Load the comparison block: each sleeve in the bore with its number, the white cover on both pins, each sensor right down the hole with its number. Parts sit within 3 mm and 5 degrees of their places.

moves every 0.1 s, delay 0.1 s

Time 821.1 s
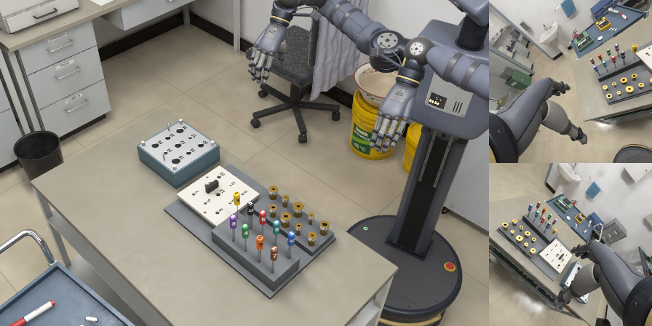C543 R521721587500600500446500416096t515488623i521606624m504606625r487607622l472604602e563703675 L591721515500600500554500584096t515512623i521394624m504394625r487393622l472396602e668680486

hold
R500497500 L500497500
R500491500e500492500 L500491500e500492500
R501484500e500483500 L500484500e500483500
R501477500e500478500 L501477500e500478500
R501474500e498478499 L501474500e500477501
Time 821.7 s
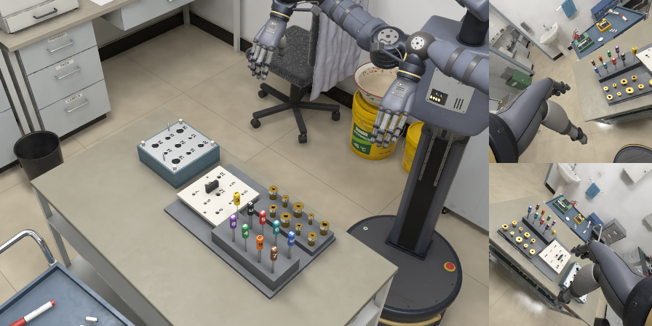C543 R521714587500600500446500416096t515488623i521606624m504606625r487607622l472604602e563697675 L591715515500600500554500584096t515512623i521394624m504394625r487393622l472396602e668673486

R500476500e499479499 L501475500e500478501
R500480500e500480500 L500480500e500480500
R500480500e500480500 L500480500e500480500
R500479500e500480500 L500480500e500479500
R500480500e500479500 L500480500e500479500
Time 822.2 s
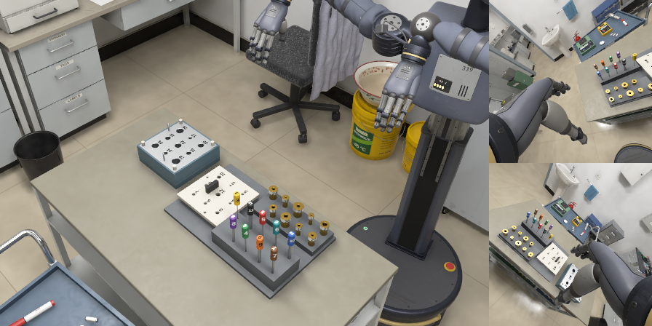C543 R521702587500600500446500416096t515488623i521606624m504606625r487607622l472604602e563686675 L591702515500600500554500584096t515512623i521394624m504394625r487393622l472396602e669662486

R501484500e502479501 L501484500e500481499
R501491500e503485502 L501491500e499488499
L500498500
hold
hold
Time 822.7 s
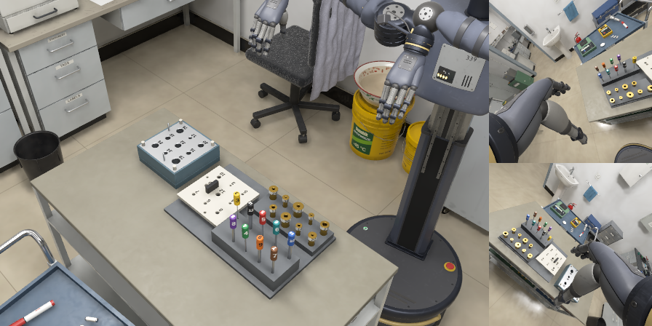C543 R521698587500600500446500416096t515488623i521606624m504606625r487607622l472604602e564680675 L591698515500600500554500584096t515512623i521394624m504394625r487393622l472396602e668657486

hold
hold
B500500496
B500500487
B500500474
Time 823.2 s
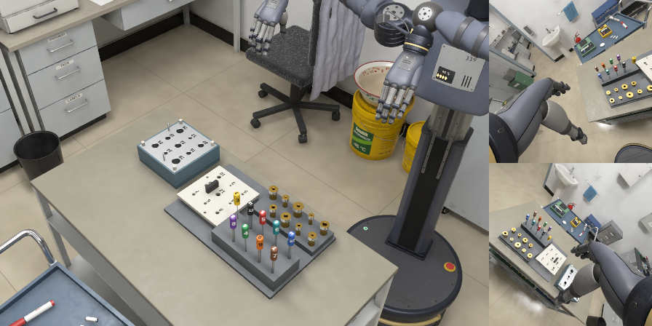C543 R521698589500600500444500417096t515488623i521606624m504606625r487607622l472604602e565680677 L590698516500600500556500583096t515512623i521394624m504394625r487393622l472396602e667657486

R499500502 B500500461
B500500450
B500500441
R501500502 L500500502 B500500434
B500500428
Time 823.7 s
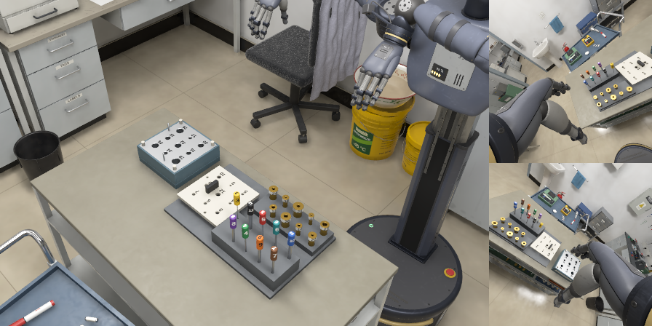C543 R523698618500600500429500429096t515488623i521606624m504606625r487607622l472604602e583680695 L576698533500600500571500571096t515512623i521394624m504394625r487393622l472396602e646657488

B500500424
L500499500 B500500423
B500500424
B500500426
B500500430
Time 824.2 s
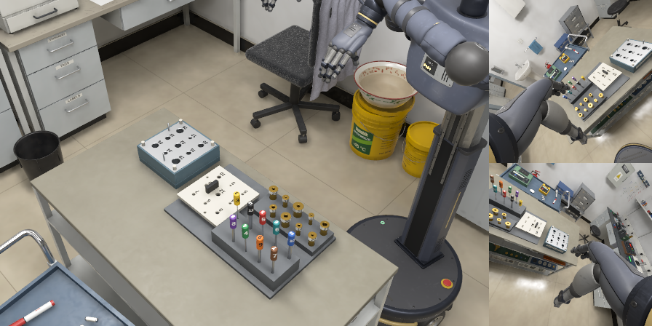C543 R536698658500600500412500452096t515488623i521606624m504606625r487607622l472604602e615680715 L563698561500600500588500548096t515512623i521394624m504394625r487393622l472396602e617657499

B500500437
B500500445
R500499499 B500500455
B500500466
R499500498 L500500498 B500500479
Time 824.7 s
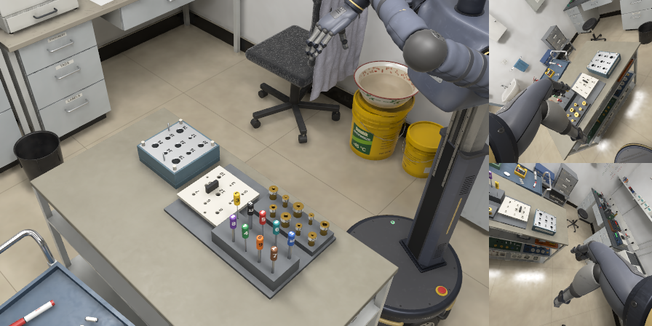C543 R551698682500600500405500470096t515488623i521606624m504606625r487607622l472604602e640680723 L559698582500600500595500530096t515512623i521394624m504394625r487393622l472396602e600657510

B501500491
R499500497 L500500497 B508500498
B522500500
B538500501
R492502498 B548500501
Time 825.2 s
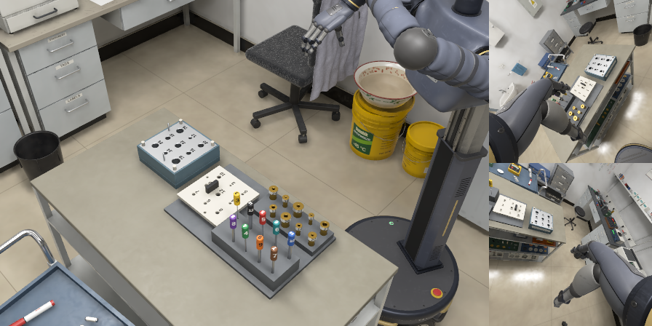C543 R546697682499600500404499471096t515488623i521606624m504606625r487607622l472604602e633680721 L552697581499600500596501529096t515512623i521394624m504394625r487393622l472396602e590657509

B550500501
B544500500
B531500500
B514500500
B503500506
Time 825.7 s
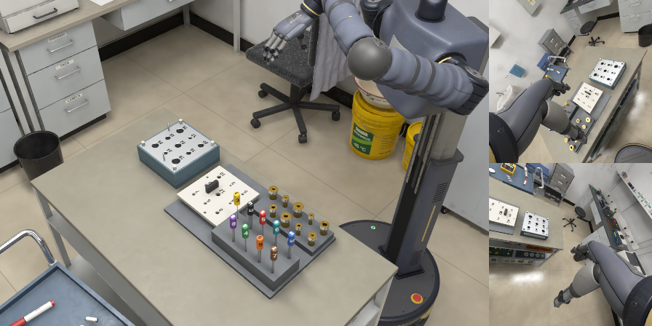C543 R522699675501600500404501471096t515488623i521606624m504606625r487607622l472604602e614680715 L529699574501600500596499529096t515512623i521394624m504394625r487393622l472396602e571657503

B499500517
B499500531
R495501496 B500500544
L492503495 B500500555
L496502495 B500500564
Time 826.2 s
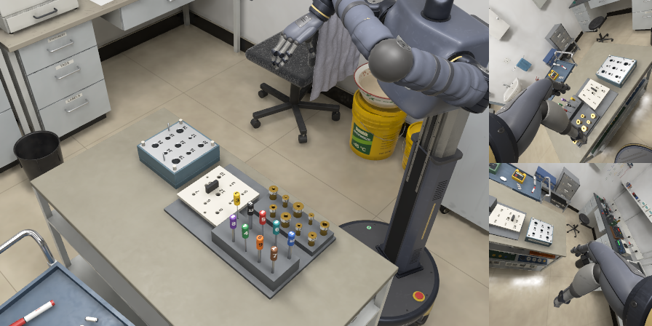C543 R514698660500600500409500459096t515488623i521606624m504606625r487607622l472604602e598680711 L533698562500600500591500541096t515512623i521394624m504394625r487393622l472396602e583657495

B500500570
R506497500 B500500574
R504498500 B500500576
B500500575
B500500572
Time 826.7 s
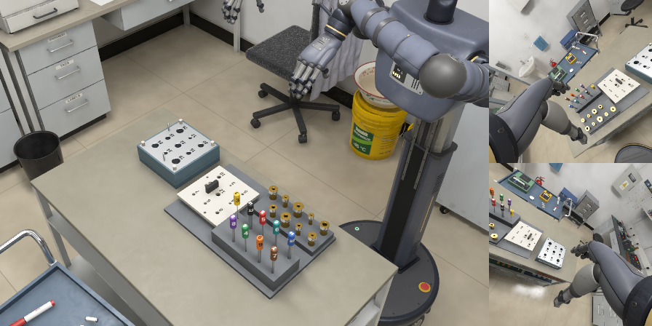C543 R499698622500600500423500436096t515488623i521606624m504606625r487607622l472604602e565680694 L545698533500600500577500564096t515512623i521394624m504394625r487393622l472396602e610657482

B500500567
B500500559
B500500549
R502499502 B500500537
L499500502 B500500525
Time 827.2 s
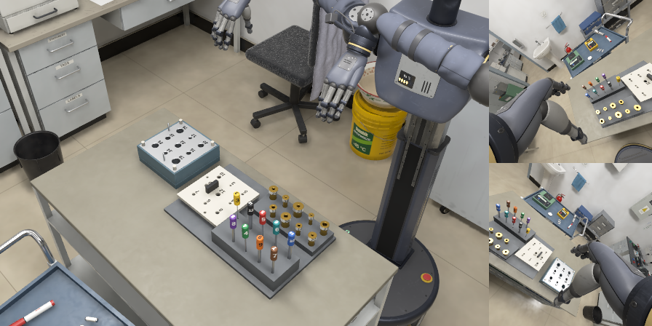C543 R495698592500600500438500422096t515488623i521606624m504606625r487607622l472604602e544680676 L558698514500600500562500579096t515512623i521394624m504394625r487393622l472396602e632657478

R499500502 B500500511
R499500503 L498500502
hold
hold
hold
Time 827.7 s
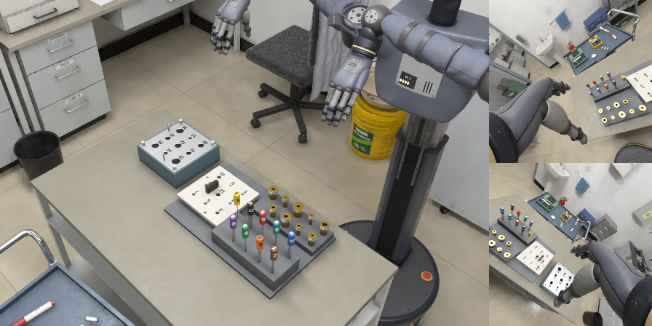C543 R494698590500600500440500420096t515488623i521606624m504606625r487607622l472604602e543680674 L559698513500600500560500580096t515512623i521394624m504394625r487393622l472396602e634657478

hold
hold
hold
hold
hold
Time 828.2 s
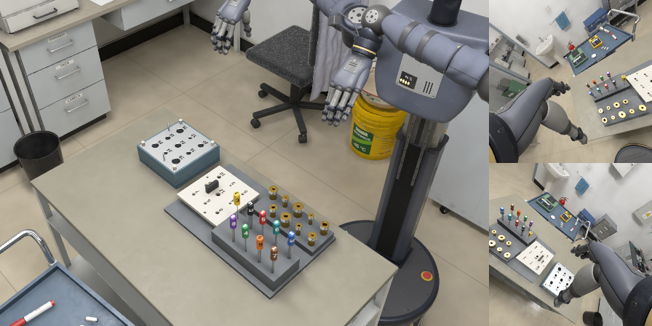C543 R494698590500600500440500420096t515488623i521606624m504606625r487607622l472604602e543680675 L559698513500600500560500580096t515512623i521394624m504394625r487393622l472396602e634657478

hold
Ri499500500m500496500
Ri497500500m500476497r500484501l500495502
Ri496500500m501450480r500456492l502471507
Ri495500500m502446456r502438465l506442491
Rm502467457r503453448l507442463
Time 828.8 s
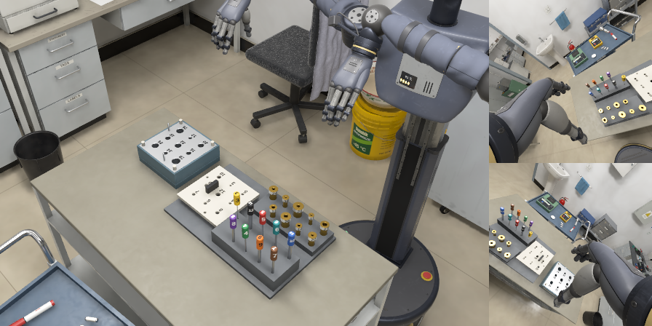C543 R494698590500600500440500420083t515488623i518605624m505566614r487573618l473585608e543680675 L559698513500600500560500580096t515512623i521394624m504394625r487393622l472396602e634657478

Rm501488474l505468455
Rr501497481l501493468
Rm500499495l500500490
Rr500501495l500501495
Rr500501496
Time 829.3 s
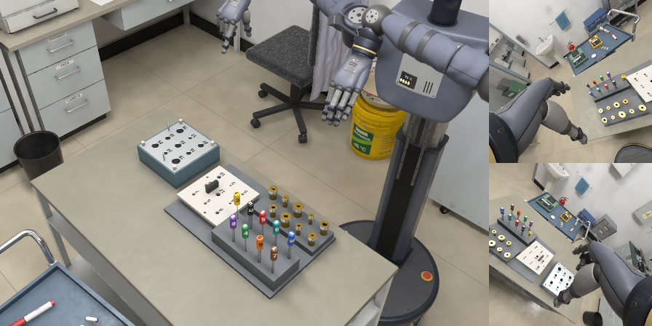C543 R494698590500600500440500420072t515488623i515605624m506544576r490539570l479538562e543680675 L559698513500600500560500580096t515512623i521394624m504394625r487393622l472396602e634657478

Rr500500498
Rr500500499
hold
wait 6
R497506493t500507502i500487502 L507500494
R496514485t500512502i500483502 L515500487500501500500
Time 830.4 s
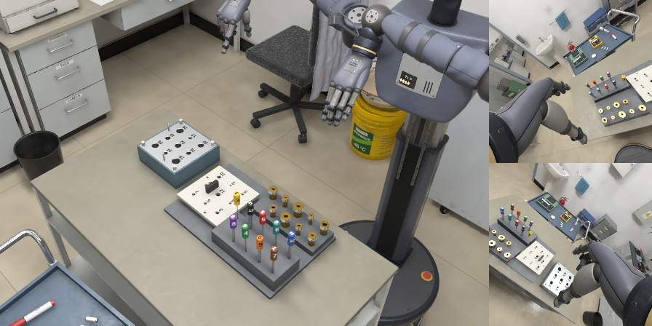C543 R494699589500600500439500420069t515489623i515602625m506544574r490540566l478539560e542680674 L560698512500600500560500580096t515512623i521394624m504394625r487393622l472396602e635657477

R503523474t500511501i500485501 L525500477500503500500
R511529467500499500500t500511500i500489500 L532500469500503500500
R521532464500498500500t500509500i500489500 L538500465500503500500
R527532465t500510500i500489500 L539500465500503500500e550510477
R529532467500499501500t500510500i500489500 L539500466500504500500e552511481
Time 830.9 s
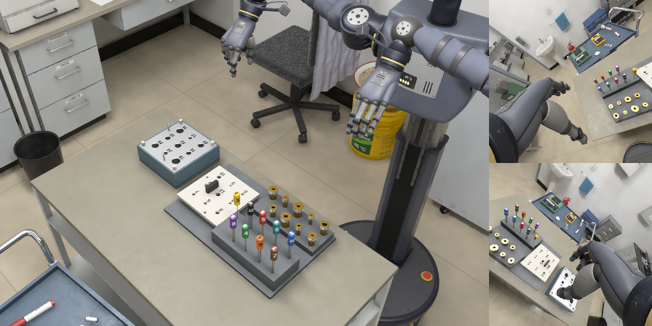C543 R501714572500600500441501419040t515507625i515579626m506544574r490540566l478539560e535682669 L577698496499600500565500576096t515512623i521394624m504394625r487393622l472396602e656662465

R528533468500498500500t500509500i500495500 L538499467500504499500e553513484
R527533468t500509500i500496500 L538500466500503499500
R527534468499499500500t500504500 L537500466500503499500
R528533467499498501500t500505499i501490498m500500499l501500499 L538500465500503500500
R528532467500498500500t500502500i500499500m500499500l501500500 L538500465500503500500
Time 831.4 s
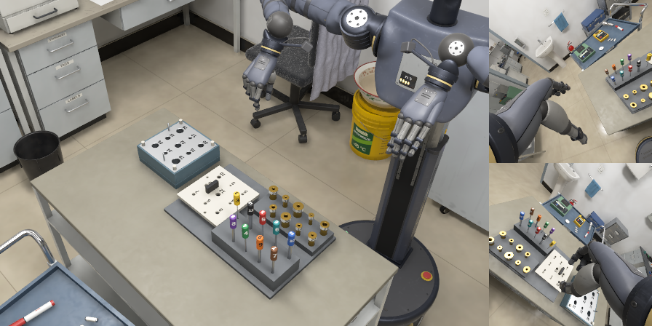C543 R516733555500600500443500418024t515518625i515571625m506544574r490540566l479539559e521691656 L598698478500600500569500572096t515512623i521394624m504394625r487393622l472396602e685671459

R528532467t500507499i500495499 L538500466500504500500
R528533467500499500500t500502500i499504501m500500501 L538500466500504499500e550517508
R528533467500498501500 L537500467500503499500e546516511
R528533467e488540451 L534500469500503500500e540516514
R528533468500498500500e494539452 L527500475
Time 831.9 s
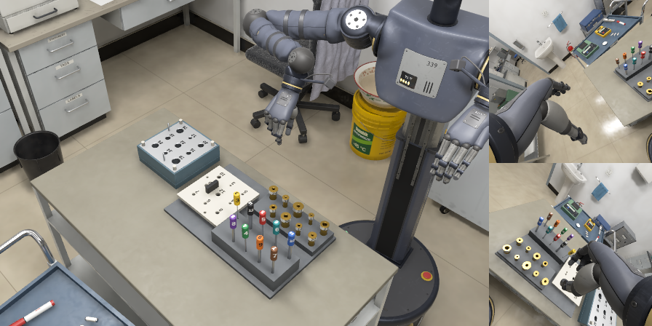C543 R532750537500600500445500416021t515522624i515572626m506543575r490540566l479539559e509713630 L618698460500600500574500567096t515512623i521394624m504394625r487393622l472396602e710680464

R528532467e499538453 L519499483500501500500
R528534468500498500500 L509500492
R527533468 L502500498
R527533468500499500500
R527533468500498500500
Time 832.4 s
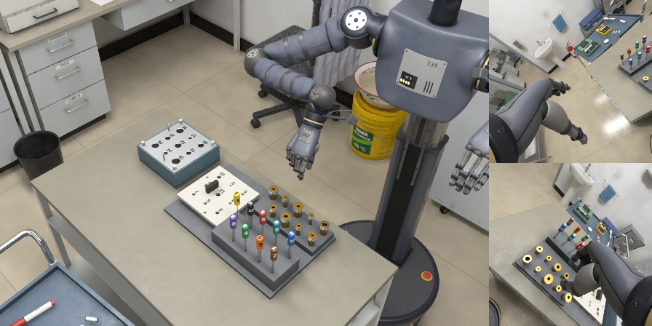C543 R547768520500600500448501415021t515522624i515572626m506543575r490540566l479539559e513733606 L623698456500600500575500566096t515512623i521394624m504394625r487393622l472396602e715683466

R527535469
R525537471499498500500
R521540475e517521478
R516541481e516518484
R509535489e513514493
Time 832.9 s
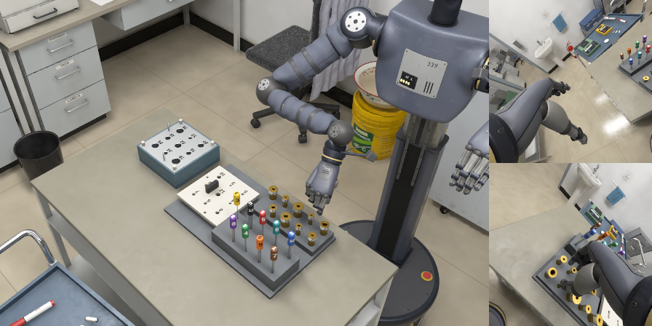C543 R559789505500600500450501413021t515522624i515572626m506543575r490540566l479539559e522746592 L623698456500600500575500566096t515512623i521394624m504394625r487393622l472396602e715683466

R503527497
R500516501
R500507501
R499502500
hold
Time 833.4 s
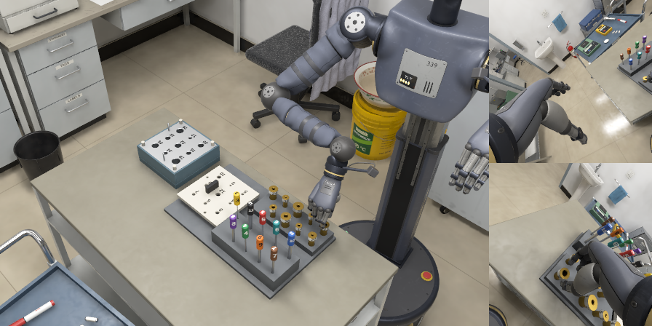C543 R560797504500600500450500413021t515522624i515572626m506543575r490540566l479539559e525749592 L623698456500600500575500566096t515512623i521394624m504394625r487393622l472396602e715683466

hold
hold
R500503501
R500507501
R500509501
R500508501t500504500i500494500
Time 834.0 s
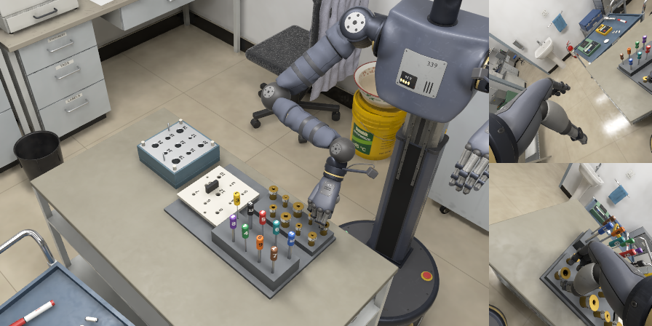C543 R560799504500600500450500413021t515522624i515572626m506543575r490540566l479539559e525750593 L623698456500600500575500566096t515512623i521394624m504394625r487393622l472396602e715683466

R501506500t500512500i501488500
R500504500t500505499i500494499m500500499
Rt499500500i500498499m500500499
Rt500504499i500492498
Rt501511498i502487497m500500497r500500497l500500498
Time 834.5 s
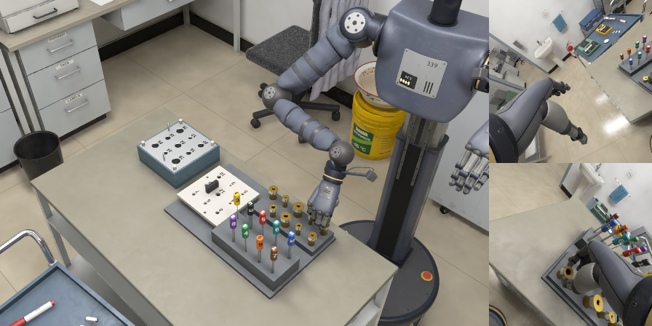C543 R560801504500600500450500413014t515526624i515566625m506544574r490540566l479539559e526751593 L623698456500600500575500566096t515512623i521394624m504394625r487393622l472396602e715683466

Rt502516496i502485496
Rm500500497r500500497l501500497
Rt502516496i502486496m500500497r500500497
R500499500m500500497r500500497l501500498
R500497500m500500497r500500497l500500498
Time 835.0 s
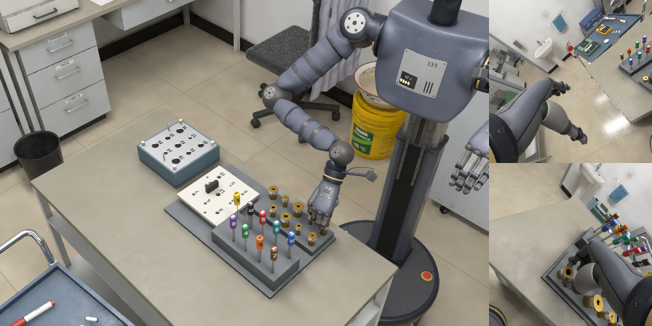C543 R560801504500600500450500413011t515527624i515563625m506544569r490540562l480539556e526751593 L623698456500600500575500566096t515512623i521394624m504394625r487393622l472396602e715683466

R500489500
R500478500m500500497r500500497l500500498
R497465502e490487496
R492457506i502485495m500500497r500501498l500501498e485482499
R481459515e481478512
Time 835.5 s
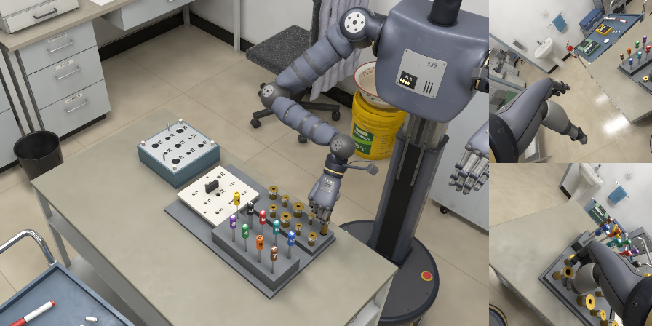C543 R559790505500600500450500413011t515528624i515564626m506544565r491540558l479539553e522746593 L623698456500600500575500566096t515512623i521394624m504394625r487393622l472396602e715683466

R471468524500501500500
R464479528500506500500m500501498r499501499l500501499
R464487528500512500500
R462492529501515500500
R460495531501515500500r500502499l500501499e492480536 L501500499
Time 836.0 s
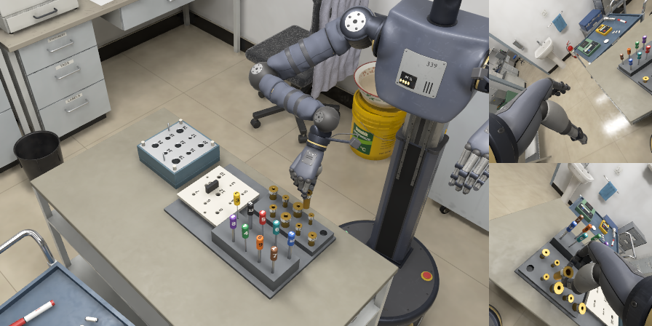C543 R542777518500600499440500420012t515527624i515563625m507545562r490541557l478541552e514736609 L623698456500600500575500566096t515512623i521394624m504394625r487393622l472396602e715683466

R458498532500514500500e494477538
R458499533500512500500e496476540
R457499534500511501500e498474538
R457499533500511501500
R458499532500511500500
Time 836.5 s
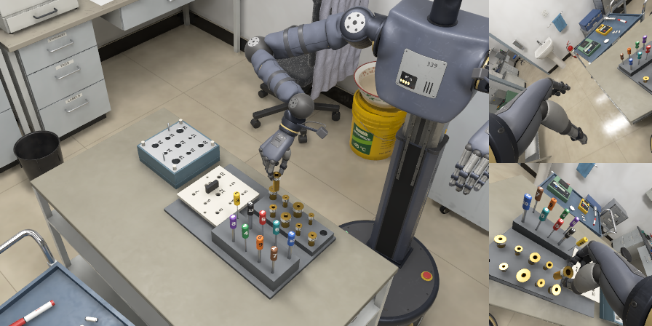C543 R519776535500600500423500436012t515527624i515563625m507545562r490543556l478542551e512722630 L623698456500600500575500566096t515512623i521394624m504394625r487393622l472396602e715683466

R458499532501511500500
R458499533501511500500
R458499533500511500500
R458499533500511501500
R458499533500511501500
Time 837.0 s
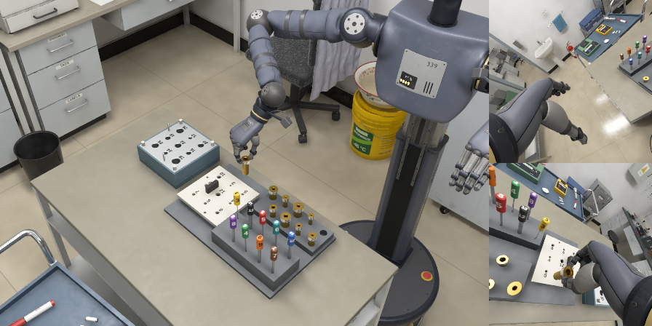C543 R496776553500600500411500454012t515527624i515563625m507545562r490543556l478542551e514708645 L623698456500600500575500566096t515512623i521394624m504394625r487393622l472396602e715683466

R457499533500511500500
R457499533500511500500
R458499533500511500500
R458499533500511501500
R458499533500511501500
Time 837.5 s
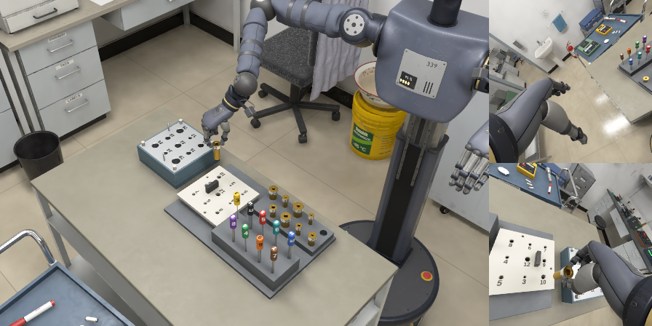C543 R473776570500600500404500473012t515527624i515563625m507545562r490543556l478542551e517699651 L623698456500600500575500566096t515512623i521394624m504394625r487393622l472396602e715683466

R458499532500512500500
R459499532500512500500
R461500530500512501500
R464504528501511501500
R469509524500508500500
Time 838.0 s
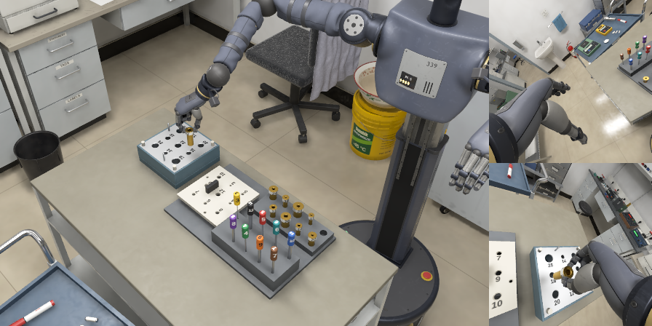C543 R450776587500600500400500494012t515527624i515563625m507545562r490543556l478542551e517699651 L623698456500600500575500566096t515512623i521394624m504394625r487393622l472396602e715683466

R479515517500504500500
R490518509
R497513503
R500506500
hold
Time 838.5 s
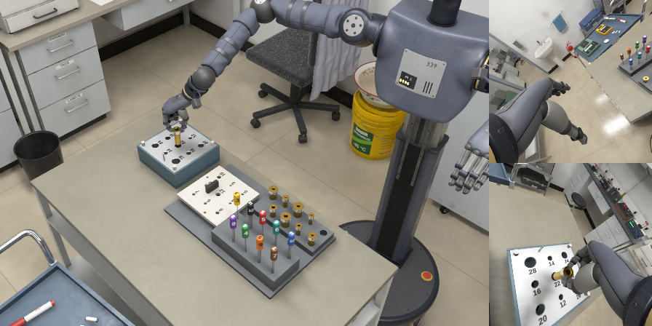C543 R442784593500600500400500500012t515527624i515563625m507545562r490543556l478542551e516703649 L623698456500600500575500566096t515512623i521394624m504394625r487393622l472396602e715683466

hold
R500499500
hold
hold
hold
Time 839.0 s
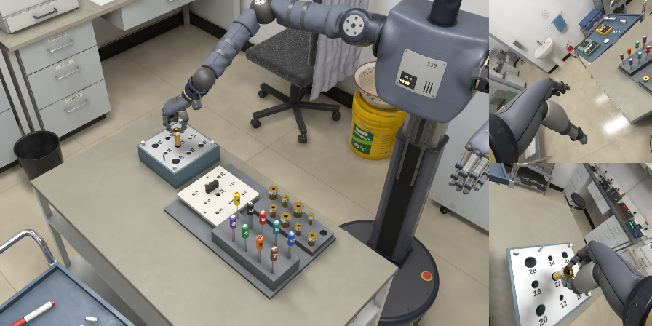C543 R442784593500600500400500500012t515527624i515563625m507545562r490543556l478542551e516703649 L623698456500600500575500566096t515512623i521394624m504394625r487393622l472396602e715683466

R500501500501500500500
R499503500502500499500
R499506500
R499509499
R500516500
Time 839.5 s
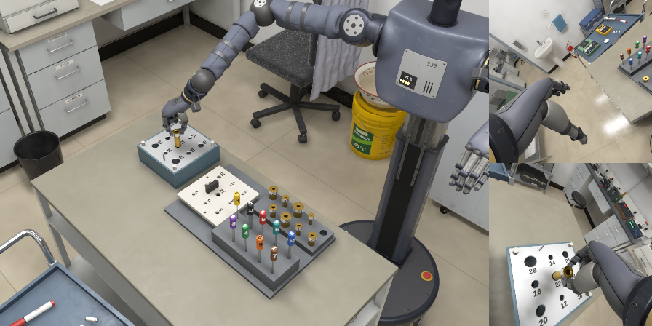C543 R442787593501600502400501500012t515527624i515563625m507545562r490543556l478542551e516705648 L623698456500600500575500566096t515512623i521394624m504394625r487393622l472396602e715683466

R501521500
R501521500
R500518500
R500512501e498504495
R501507500t501512497i501490497
